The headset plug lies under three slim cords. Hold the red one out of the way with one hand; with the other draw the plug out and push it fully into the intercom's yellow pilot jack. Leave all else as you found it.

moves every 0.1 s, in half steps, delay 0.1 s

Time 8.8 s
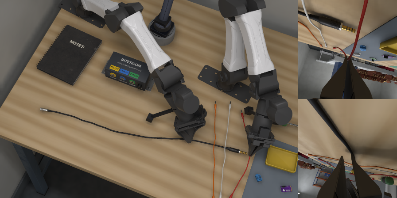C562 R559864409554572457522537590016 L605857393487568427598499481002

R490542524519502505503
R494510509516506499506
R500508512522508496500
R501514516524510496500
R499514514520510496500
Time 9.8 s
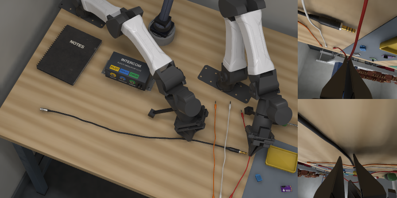C562 R559865411554575461531525592025 L605857393487568428598499481002

R490530512509502502500
R492534514511500504500
R490534514
hold
R490534514
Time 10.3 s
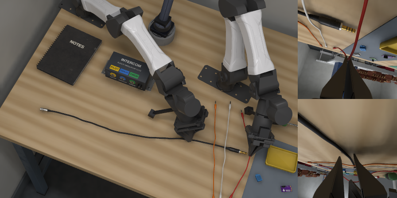C562 R559865411554575462532524592025 L605857393487568428598499481002

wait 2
R486554523516500507500
R481568528518500511497
R479570528
R478570526518502511497
hold
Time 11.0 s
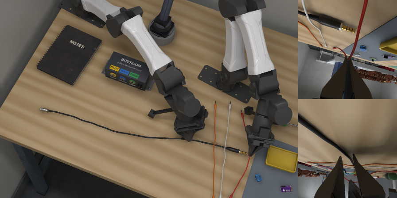C562 R559865411554575462532524592019 L605857393487568428598499481002

R476570527518502511497
hold
R478570526518500511497
hold
R480568526519502513497
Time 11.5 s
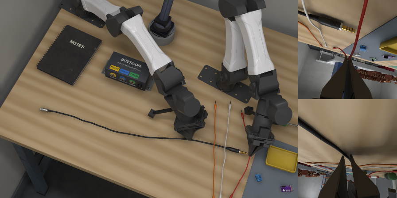C562 R559865411554575462532523592013 L605857393487568428598499481002

hold
R476566525518502511497
hold
hold
hold
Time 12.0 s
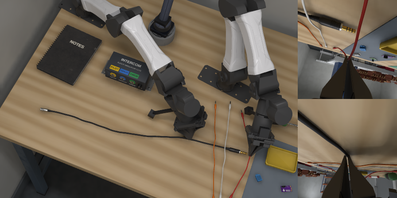C562 R559865411554575462532524592004 L605857393487568428598499481002

R481546520514500508500
R482522513509500504500
R483498507502498502500
R482478501498498498500
R468472504
R452470507
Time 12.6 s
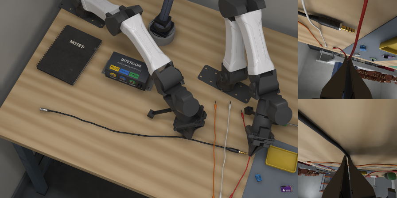C562 R558865411555574462531524592004 L605857393487568428598499481002

R445468508
R448468505
R452470507
R455474508
R457476508
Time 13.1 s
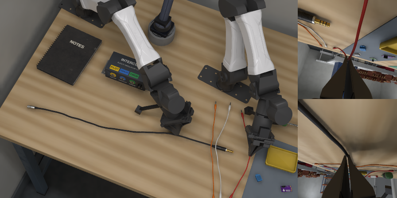C562 R547863414555575462531523592004 L605857393487568428598499481002

R463478507
R476480502
hold
hold
hold
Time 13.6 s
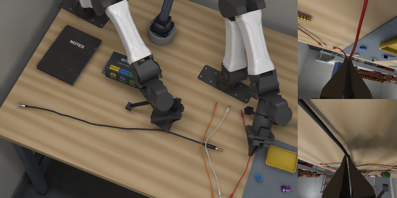C562 R540863416554575463531523592004 L605857393487568428598499481002

hold
hold
hold
hold
hold
